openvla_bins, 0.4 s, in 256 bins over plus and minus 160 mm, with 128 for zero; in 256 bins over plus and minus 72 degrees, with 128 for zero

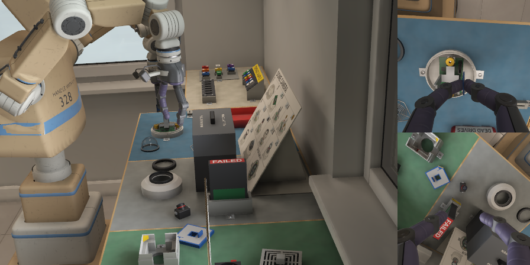R -66 -40 1415, 5 93 36, -56 -27 78, 47, tips 0 -32 146, 0 31 147. L -151 -107 2106, 7 93 37, -10 -36 93, 0, tips 0 6 144, 0 -6 146. Base. Camera 1526, -6 -93 -36

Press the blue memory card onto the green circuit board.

128 128 128 128 128 128 96 128 128 128 128 128 128 128 151 134 129 131 129 0 128 128 128 128 128 128 128 128 128
